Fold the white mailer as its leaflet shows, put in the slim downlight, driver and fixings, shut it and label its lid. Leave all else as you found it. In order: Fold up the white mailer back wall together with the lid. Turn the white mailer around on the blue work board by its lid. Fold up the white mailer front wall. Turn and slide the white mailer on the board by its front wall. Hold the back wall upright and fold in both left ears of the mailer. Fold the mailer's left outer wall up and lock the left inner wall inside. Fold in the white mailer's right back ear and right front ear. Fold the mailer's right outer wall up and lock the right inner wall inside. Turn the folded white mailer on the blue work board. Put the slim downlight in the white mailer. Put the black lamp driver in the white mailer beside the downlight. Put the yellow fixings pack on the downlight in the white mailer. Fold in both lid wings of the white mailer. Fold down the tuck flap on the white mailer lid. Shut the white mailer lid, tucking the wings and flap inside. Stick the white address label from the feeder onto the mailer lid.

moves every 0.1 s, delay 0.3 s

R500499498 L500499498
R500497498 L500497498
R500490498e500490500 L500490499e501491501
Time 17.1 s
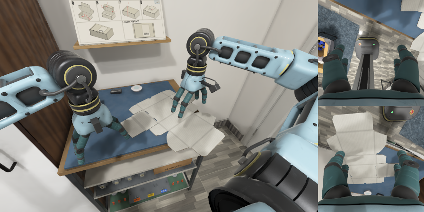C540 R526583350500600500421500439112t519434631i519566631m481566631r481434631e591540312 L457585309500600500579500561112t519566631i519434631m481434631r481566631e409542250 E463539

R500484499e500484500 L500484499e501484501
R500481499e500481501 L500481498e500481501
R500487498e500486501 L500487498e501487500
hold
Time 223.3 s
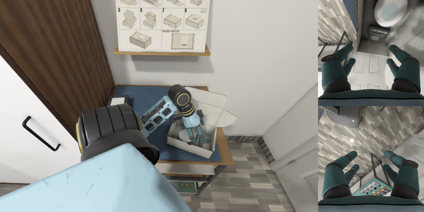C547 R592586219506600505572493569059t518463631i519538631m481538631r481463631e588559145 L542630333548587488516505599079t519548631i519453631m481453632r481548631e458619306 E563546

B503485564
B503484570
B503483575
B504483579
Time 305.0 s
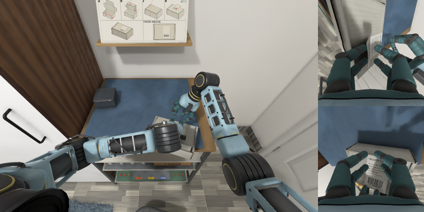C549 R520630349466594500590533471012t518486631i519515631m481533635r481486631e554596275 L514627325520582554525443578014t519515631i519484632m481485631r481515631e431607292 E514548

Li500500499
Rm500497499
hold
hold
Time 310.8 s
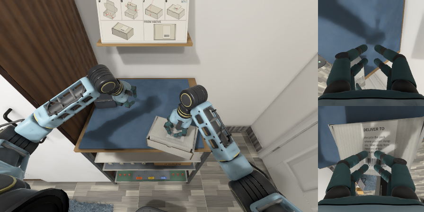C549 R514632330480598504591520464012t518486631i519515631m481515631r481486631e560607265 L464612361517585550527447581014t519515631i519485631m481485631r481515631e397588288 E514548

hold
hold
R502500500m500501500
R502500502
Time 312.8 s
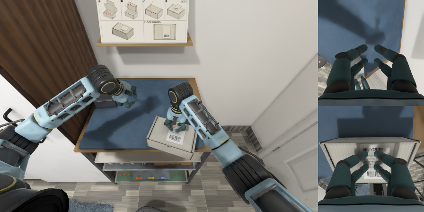C549 R517639339501600503595500468012t518486631i519514631m481514631r481487631e555599273 L464612360517585550527447581014t519515631i519485631m481485631r481515631e397588288 E514548

hold
R501500498
R503495497
R513494494i500499501
R523496491
R521503492
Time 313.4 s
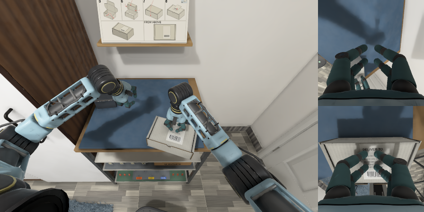C549 R517639339501600504595500468012t518486631i519514631m481514631r481486631e555599273 L464612361517585550527447581014t519515631i519485631m481485631r481515631e397588289 E514548

R512509495e510503497
R504510498i500500499
Ri500501500
R501501499i500502500
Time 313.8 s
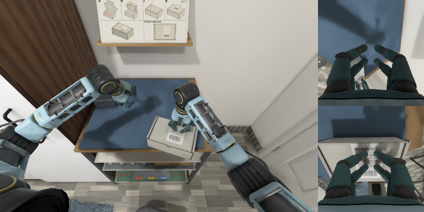C549 R522638337501600503595500468011t518486631i519514632m481514631r481486631e560602271 L464612360517585550527447581014t519515631i519485631m481485631r481515631e397588288 E514548

R500496496
R495495482
R490496469
R491503471
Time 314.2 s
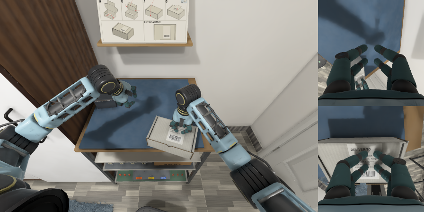C549 R523639337501600503595500468011t518486631i519513631m481514631r481486631e561601271 L464612361517585550527447581014t519515631i519485631m481485631r481515631e397588289 E514548

R495510483
R499511495
hold
R501501499i500499500
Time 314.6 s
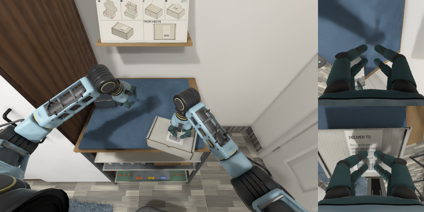C549 R520638329501600504595500468012t518486631i519514631m481514631r481485631e561605267 L464612360517585550527447581014t519515631i519485631m481485631r481515631e397588288 E514548

R499495499
R488494503
R478495506
R480503505
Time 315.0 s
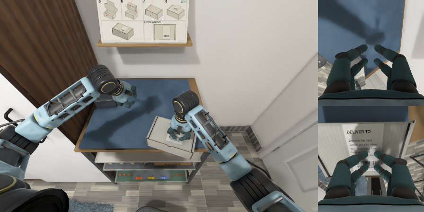C549 R520639329501600503595500468012t518486631i519515631m481515631r481486631e561606267 L464612361517585550527447581014t519515631i519485631m481485631r481515631e397588289 E514548

R489509503
R498510500
R501508499
hold
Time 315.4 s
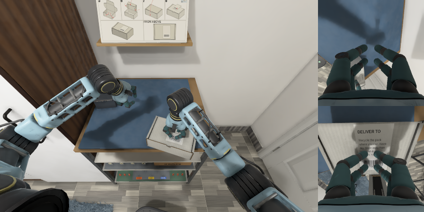C549 R515638330501600503595500468011t518486631i519514631m481514631r481485631e557604268 L464612360517585550527447581014t519515631i519485631m481485631r481515631e397588288 E514548

Ri500501501
Rt500499501
hold
Rm500499501
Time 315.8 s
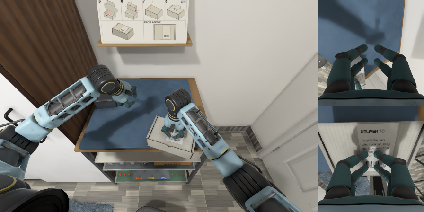C549 R514639331501600503595500468011t518487631i519514631m481514631r481486631e556604269 L464612361517585550527447581014t519515631i519485631m481485631r481515631e397588289 E514548

R501506499t500498501
R500498495500500501500
R498490488502500502500
R494487469507499505500e515518479
R491488450513498509500e523529462
R489495438514498511500t500501500e526533450
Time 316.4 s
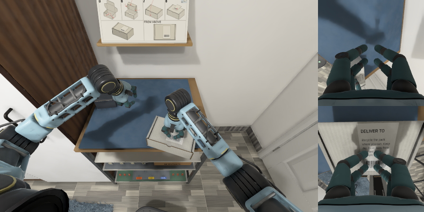C549 R514639330501600503595500468012t518486631i519514631m481514631r481486631e556604269 L464612361517585550527448581014t519515631i519485631m481485631r481515631e397588289 E514548

R490502440513498511500
R492512455508499507500
R495522472
R499528488
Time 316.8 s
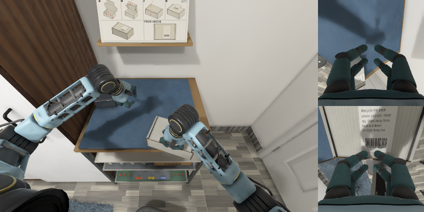C549 R510635314490598518594515471013t518486632i519515631m481514632r481486631e563613257 L464612360517585550527447581014t519515631i519485631m481485631r481515631e397588288 E514548

R502527499
R504519506
R505510511
R506503516500499500500
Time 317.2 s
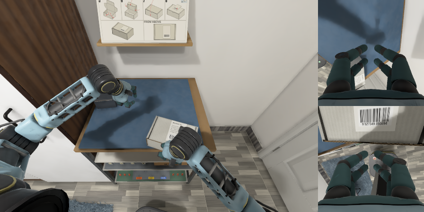C549 R508643305486596523594520472012t518486632i519515631m481514632r481486631e568619245 L464612361517585550527448581014t519515631i519485631m481485631r481515631e397588288 E514548

R506500520500497500500e502494514
R505499522501496500500e502493516
R505499523501496501500i500499499m500501499
R505499523500496501500
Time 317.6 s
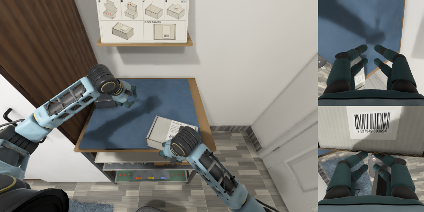C549 R510647310486597522594520473012t518486632i519515632m481514632r481486631e568618245 L464612361517585550527447581014t519515631i519485631m481485631r481515631e397588289 E514548

R505499523500496500500
R505500523500496500500
R505499521501496500500
R504499515i500499500
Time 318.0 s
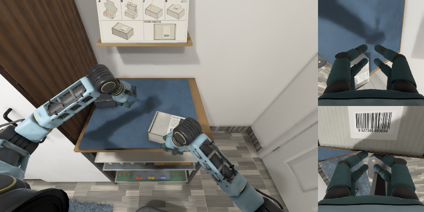C549 R511646318485596521595520477012t518486632i519514631m481514631r481486631e568616250 L464612361517585550527447581014t519515631i519485631m481485631r481515631e397588289 E514548

R502499507501498500500
Ri500499500
hold
hold
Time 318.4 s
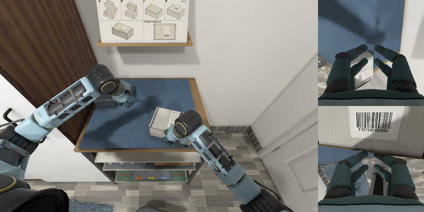C549 R513646325484596521596520481012t518486632i519514631m481514631r481486631e567614255 L464612361517585550527447581014t519515631i519485631m481485631r481515631e397588288 E514548

R499494490t500488500i500512500m500511501r500489500 Lt500513501i500488500m500488500r500512501
R498486483501500501500t500476499i500527499m500523500r500477500 Lt500524501i500476500m500476500r500524501
R501472479504500503500t500468499i500534499m500532500r500468500 Lt500530500i500469500m500469500r500531500
R507459481507499505500i500525500e515502491 Li500477499
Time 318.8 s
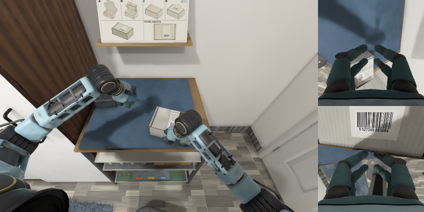C549 R512646325484596521596520482012t518486632i519514631m481515631r481485631e567613255 L464612361517585550527447581015t519515631i519484631m481485631r481515631e397588288 E514548

R513451484509499506500i500513500e520500492
R519449487510499507500t500496500
R525451491510499507500
R531453494511499507500 Lt500501500
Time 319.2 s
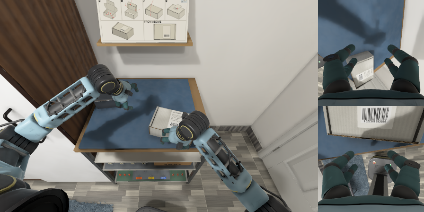C549 R513636319480594527596525484076t518454631i519546631m481544631r481456632e570615252 L464612360517585550527447581074t519546631i519455632m481456632r481544632e397588288 E514548

R535455497511499507500
R535458497510499506500
R525471498507499504500
R513485499
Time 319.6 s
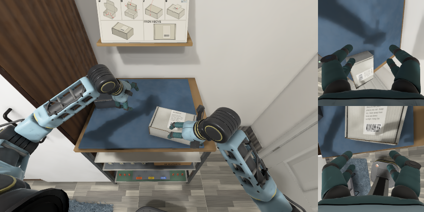C549 R522618316472588538593535489080t518452631i519548631m481548631r481452631e577614248 L464612361517585550527447581079t519548631i519452631m481452632r481548631e397588288 E514548

hold
hold
hold
hold
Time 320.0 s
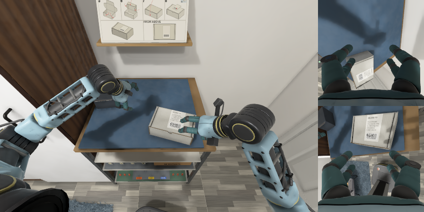C549 R529609316467583545591540493080t518452631i519548631m481548631r481452631e583613246 L464612361517585550527447581080t519548631i519452631m481452632r481548631e397588289 E514548

hold
hold
hold
hold
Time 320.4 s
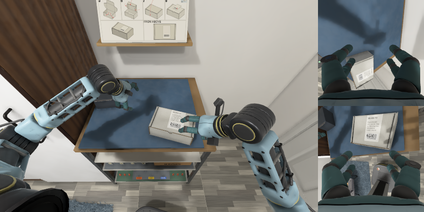C549 R529609316467583545591540493080t518452631i519548631m481548631r481452631e583613246 L464612361517585550527447581080t519548631i519452631m481452632r481548631e397588288 E514548

hold
hold
hold
hold
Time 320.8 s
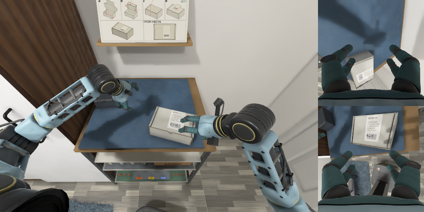C549 R529609316467583545591540493080t518452631i519548631m481548631r481452631e583613246 L464612361517585550527447581080t519548631i519452631m481452632r481548631e397588288 E514548

done
